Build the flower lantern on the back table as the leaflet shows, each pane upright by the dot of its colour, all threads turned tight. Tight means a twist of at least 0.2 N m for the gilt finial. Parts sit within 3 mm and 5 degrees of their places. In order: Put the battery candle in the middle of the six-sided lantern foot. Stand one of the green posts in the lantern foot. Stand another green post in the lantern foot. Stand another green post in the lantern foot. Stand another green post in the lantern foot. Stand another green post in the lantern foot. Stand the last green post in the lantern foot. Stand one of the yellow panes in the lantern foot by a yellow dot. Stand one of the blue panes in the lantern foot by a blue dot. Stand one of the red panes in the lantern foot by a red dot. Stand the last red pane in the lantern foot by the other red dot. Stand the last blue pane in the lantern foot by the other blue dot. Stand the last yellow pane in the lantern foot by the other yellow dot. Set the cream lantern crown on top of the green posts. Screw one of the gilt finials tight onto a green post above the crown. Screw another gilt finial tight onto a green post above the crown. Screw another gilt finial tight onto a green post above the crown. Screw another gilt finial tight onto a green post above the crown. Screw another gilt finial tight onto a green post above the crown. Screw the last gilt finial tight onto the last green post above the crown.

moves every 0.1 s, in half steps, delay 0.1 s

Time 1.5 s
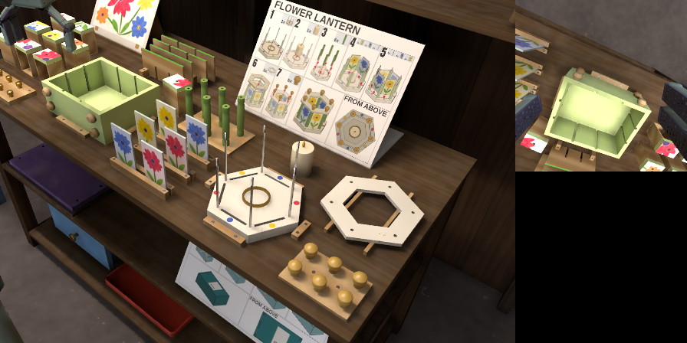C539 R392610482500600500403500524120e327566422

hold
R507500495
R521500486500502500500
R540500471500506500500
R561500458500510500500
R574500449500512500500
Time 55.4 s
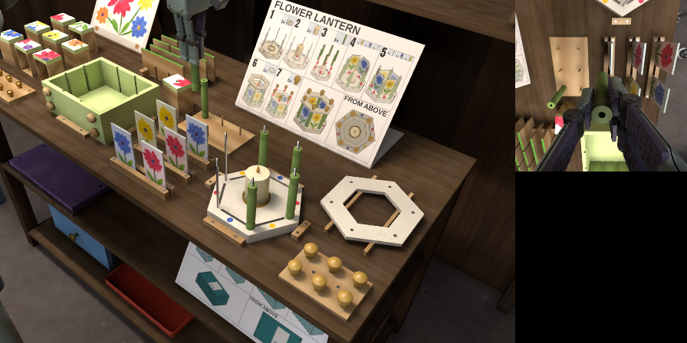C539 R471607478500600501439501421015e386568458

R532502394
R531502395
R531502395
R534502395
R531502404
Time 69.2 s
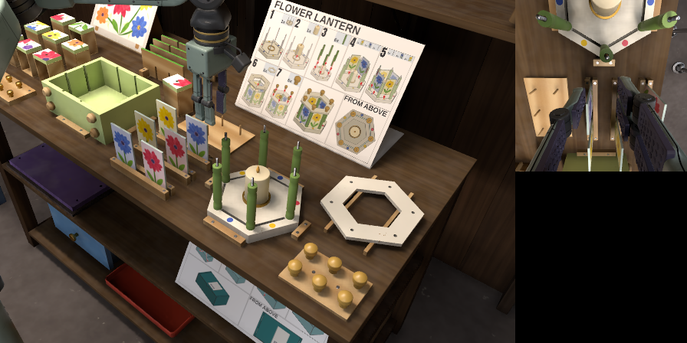C539 R481627457500600500439500421033e391575461

R423502578
R422502575501500501500
R427504574
R435518565
R446536553
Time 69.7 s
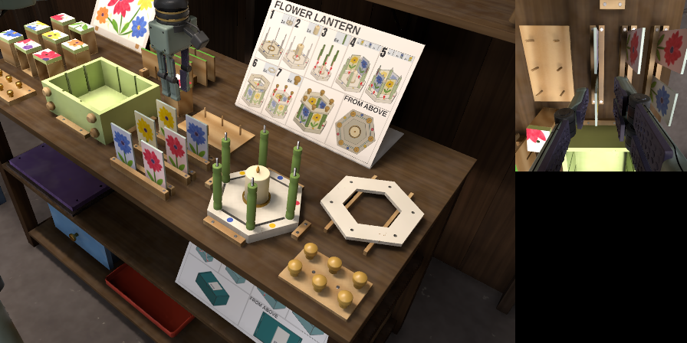C539 R460627478500600500439500421028e372578459

R467544533
R488538513
R499522501
hold
hold
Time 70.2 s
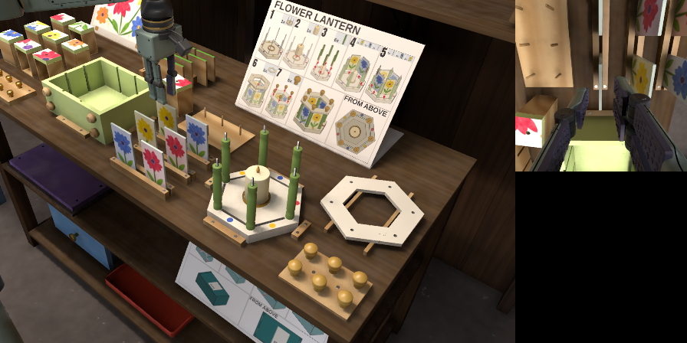C539 R453636485500600500439500421028e367583458

hold
R501514501
R500530503
R500546503e496532504
R500556500
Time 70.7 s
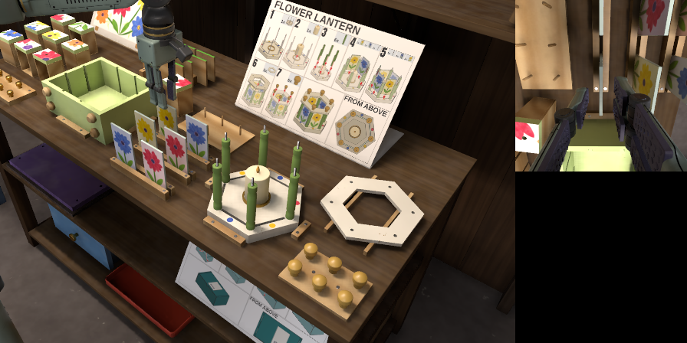C539 R453640486500600500439500420028e367584459

R501550499
R500536500
R500518500
hold
hold
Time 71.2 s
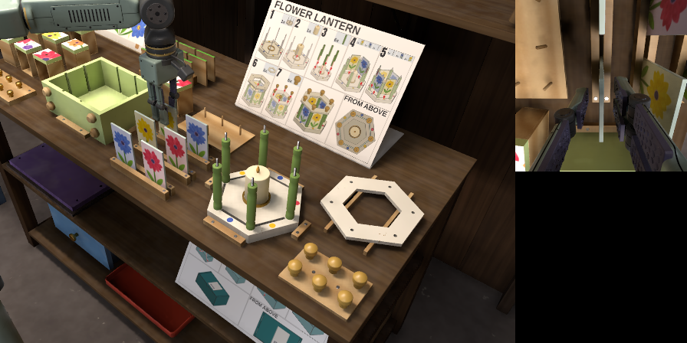C539 R453650486500600500439500420028e366591459

R500500500500500500472
hold
hold
hold
hold
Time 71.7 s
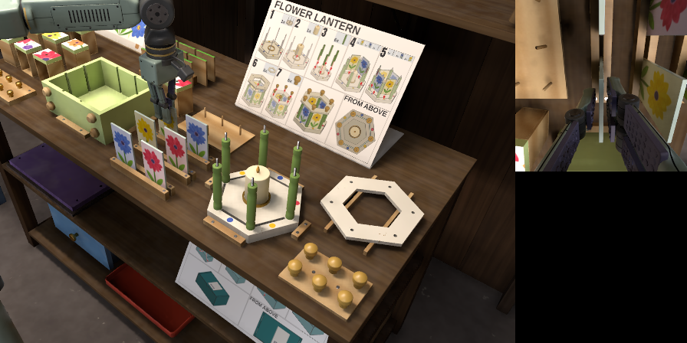C539 R453650486500600500439500420008e366591459

hold
hold
hold
hold
hold
R500482500
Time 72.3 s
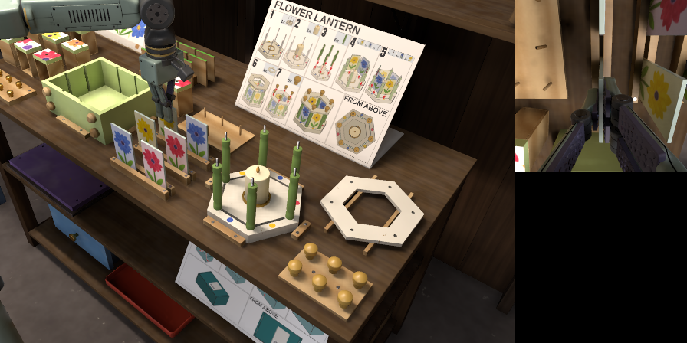C539 R453650486500600500439500420003e366591459

R500462500
R500436500
R500416500
R500398500500500500500
R501392499
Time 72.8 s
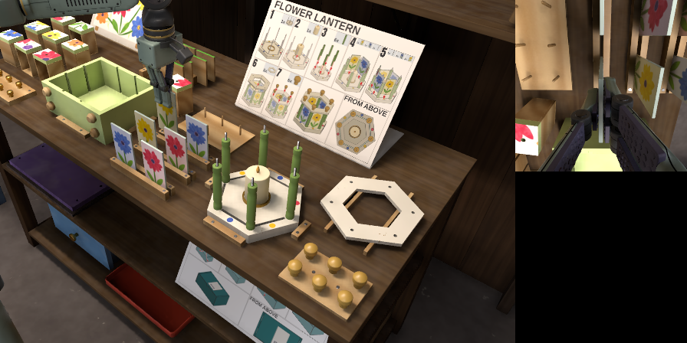C539 R453637486500600500439500420003e367585459

R507392495
R515400489500498500500
R532418477500488500500
R548442465500478500500
R558466461500468500500
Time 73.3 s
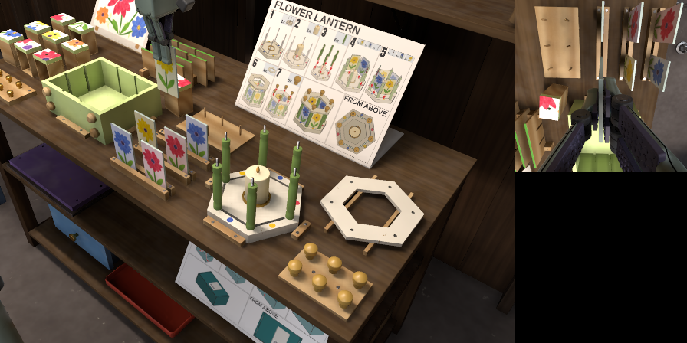C539 R456610483501600500442501418003e372571457

R556486459500464500500
R552496461500462500500
R549500464500462500500
R551500465499462499500
R550500467499464499500
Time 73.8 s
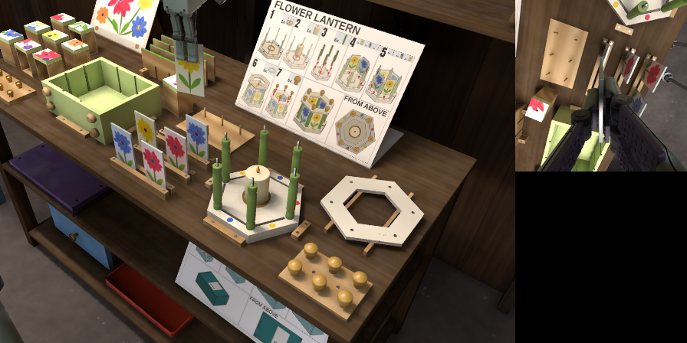C539 R470606473500600501472500404003e384564456

R548500465500464500500
R545500466500462500500
R548500465501462499500e544508505
R548500465500464500500e547516508
R554502462500462500500
